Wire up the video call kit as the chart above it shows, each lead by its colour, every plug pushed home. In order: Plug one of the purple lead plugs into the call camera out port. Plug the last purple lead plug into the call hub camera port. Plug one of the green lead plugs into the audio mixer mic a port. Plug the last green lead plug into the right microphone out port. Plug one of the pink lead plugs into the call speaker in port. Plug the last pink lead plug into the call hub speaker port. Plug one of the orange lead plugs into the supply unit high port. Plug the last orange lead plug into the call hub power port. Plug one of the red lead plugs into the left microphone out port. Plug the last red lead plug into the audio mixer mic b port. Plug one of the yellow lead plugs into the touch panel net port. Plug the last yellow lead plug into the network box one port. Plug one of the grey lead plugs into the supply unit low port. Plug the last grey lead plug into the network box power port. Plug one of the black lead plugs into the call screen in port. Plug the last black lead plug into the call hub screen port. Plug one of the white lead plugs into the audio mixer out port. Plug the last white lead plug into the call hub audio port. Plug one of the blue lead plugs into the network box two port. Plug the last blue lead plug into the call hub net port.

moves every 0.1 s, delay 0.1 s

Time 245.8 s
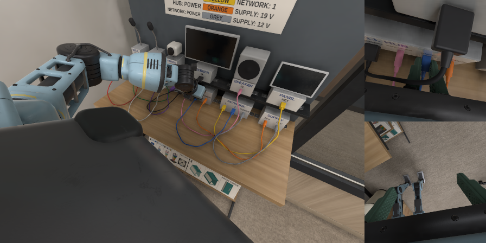C550 R605554240500600501570500428110e612514163 L521620392530583548585500447023e433554351 E544550

hold
hold
L499500499
L497495493
L495488485e491492499
L494482471e486490498
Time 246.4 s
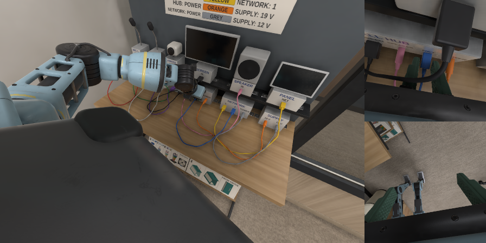C550 R605554240500600501570500428110e612514163 L521619390530583547585500447022e431553351 E544550

L494480458e487491498
L494480451
L495478451
L491473455498500502500
L485469461495499503500
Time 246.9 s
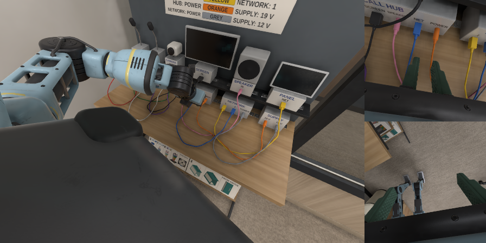C550 R605554240500600501570500428110e612514163 L517608367530583547585500447022e425549350 E544550

L474468472494499503500
L463471484494498503500
L454477496495497503500
L450482505496497503500
L449486512497497502500
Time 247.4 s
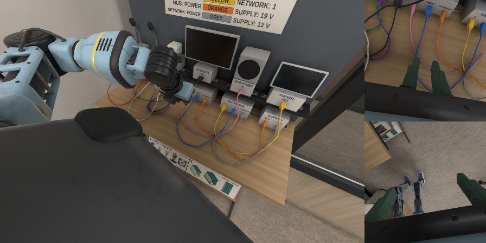C550 R605554240500600501570500428110e612514163 L499593358524588541586500450022e407543343 E544550

L448489515498497502540
L449492516498497501540
L449493517498496501540
L449494519498496501540e468501467
L450494520498496501540e473503468
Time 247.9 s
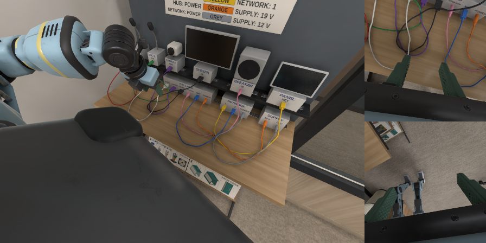C550 R605554240500600501570500428110e612514163 L471588366519590538589500455068e385542325 E544550

L451495520498496501535e478503471
L450496520499496501500e480501471
L450497521499497501500e484500474
L451497521499497501500e487502478
L453497521499496501500e490501482
